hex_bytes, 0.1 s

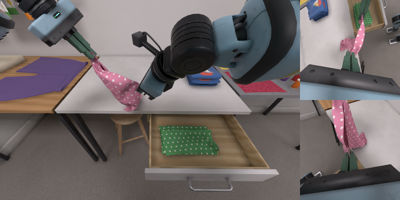R -28 220 300, -47 75 46, 39 -29 87, 2. L -183 130 357, 45 87 21, -39 40 -83, 2. Base. Head 0 42. Camera 1200, 0 67 74, 100 0 0

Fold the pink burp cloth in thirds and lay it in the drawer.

80A8647508417B9784FFF83C7EC7B780E84D77BFFF800800800800800
